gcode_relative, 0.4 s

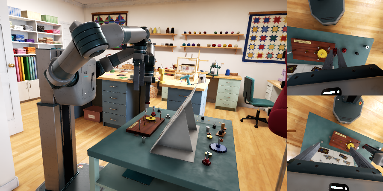R 495 -168 267, 0 0 -100, 0 100 0, 128. L 510 71 126, 0 1 -100, -5 100 1, 17. Base. Camera 676 -1084 442, -16 96 -24, 98 18 4

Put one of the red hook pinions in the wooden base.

T1 G91 G1 X0.0 Y-0.7 Z-0.1
T2 G91 G1 X-4.0 Y-67.2 Z-23.1 A0.4 B0.2 C-1.8 S0.0
